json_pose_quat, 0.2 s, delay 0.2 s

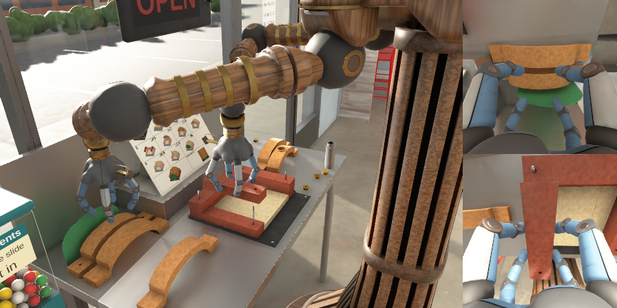R 422 120 163, 0 4 -100, -71 -70 -3, 75, tips 0 -47 178, 47 1 178, 2 47 178, -45 -2 178. L 701 403 157, 0 0 -100, -70 71 0, 92, tips 0 56 179, 56 0 179, 0 -56 179, -56 0 179. Base. Camera -125 1025 787, 47 -77 -43, -86 -50 -4
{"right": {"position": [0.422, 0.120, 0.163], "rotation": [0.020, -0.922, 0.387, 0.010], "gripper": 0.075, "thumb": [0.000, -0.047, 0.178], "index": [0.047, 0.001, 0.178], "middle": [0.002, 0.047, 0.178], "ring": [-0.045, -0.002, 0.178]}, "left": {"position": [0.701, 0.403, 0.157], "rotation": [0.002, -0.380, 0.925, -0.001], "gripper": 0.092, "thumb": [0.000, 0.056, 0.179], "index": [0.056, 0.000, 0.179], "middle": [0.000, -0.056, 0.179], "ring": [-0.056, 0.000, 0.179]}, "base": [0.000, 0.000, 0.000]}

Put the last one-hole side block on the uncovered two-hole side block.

{"right": {"position": [0.423, 0.136, 0.154], "rotation": [0.022, -0.922, 0.386, 0.009], "gripper": 0.060, "thumb": [0.000, -0.033, 0.174], "index": [0.026, -0.011, 0.170], "middle": [-0.009, 0.030, 0.172], "ring": [-0.025, 0.006, 0.170]}, "left": {"position": [0.701, 0.403, 0.158], "index": [0.057, 0.001, 0.178], "middle": [0.000, -0.055, 0.179]}}
